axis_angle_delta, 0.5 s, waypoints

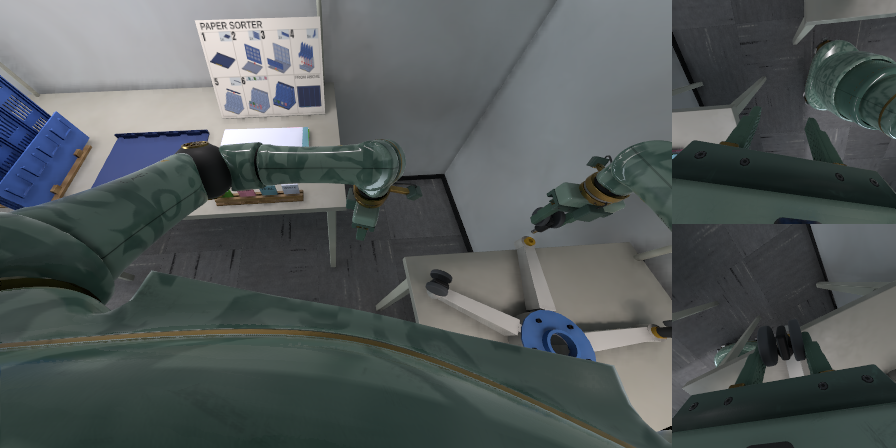R 491 -476 104, 0 0 -100, 0 -100 0, 46. L 380 -6 126, 0 0 -100, -100 5 0, 62. Base. Camera 115 12 617, 45 9 -89, 19 -98 0

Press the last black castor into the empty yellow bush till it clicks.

right position: -2.1 -0.1 -1.8; rotation: 0.96 0.21 -0.17 0.2; gripper: 3.6
left position: -0.1 0.0 0.0
base: 0.0 0.0 0.0
